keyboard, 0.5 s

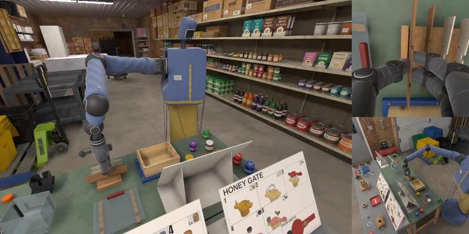R -357 589 599, -3 100 5, -42 -6 91, 0, tips 0 -9 176, 15 10 177, -15 10 177. Base. Camera 1485, -1 44 90, 100 2 0

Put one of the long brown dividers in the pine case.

> d73 r50 w41
